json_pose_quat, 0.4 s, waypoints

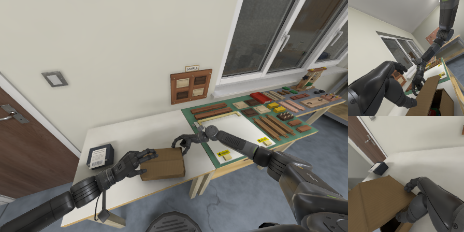R 435 -92 106, -47 69 -55, 87 45 -18, 66, tips 16 4 124, 23 86 125, 9 85 124, -10 40 66, -21 39 60. L 320 56 226, 35 -69 -64, -30 56 -77, 81, tips 15 1 124, 24 -95 126, 7 -96 125, -10 -41 66, -22 -39 59. Base. Camera 72 -14 709, 73 -11 -67, -15 -99 0
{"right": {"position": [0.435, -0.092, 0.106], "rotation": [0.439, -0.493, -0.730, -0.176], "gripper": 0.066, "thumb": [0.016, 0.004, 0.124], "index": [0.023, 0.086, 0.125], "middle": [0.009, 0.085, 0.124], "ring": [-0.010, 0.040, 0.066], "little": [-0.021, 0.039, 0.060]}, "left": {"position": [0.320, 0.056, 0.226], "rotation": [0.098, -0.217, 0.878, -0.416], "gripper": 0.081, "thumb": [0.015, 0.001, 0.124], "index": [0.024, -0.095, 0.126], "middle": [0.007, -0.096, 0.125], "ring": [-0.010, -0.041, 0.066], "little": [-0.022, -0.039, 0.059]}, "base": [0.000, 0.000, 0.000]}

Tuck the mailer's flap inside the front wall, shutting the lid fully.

{"right": {"position": [0.430, -0.092, 0.097], "rotation": [0.445, -0.497, -0.727, -0.163], "gripper": 0.051, "thumb": [0.018, 0.015, 0.124], "middle": [0.004, 0.085, 0.126]}, "left": {"position": [0.307, 0.005, 0.185], "rotation": [0.092, -0.302, 0.878, -0.359], "thumb": [0.015, 0.000, 0.125], "index": [0.023, -0.095, 0.125], "middle": [0.006, -0.095, 0.125], "ring": [-0.010, -0.040, 0.065], "little": [-0.021, -0.039, 0.059]}}
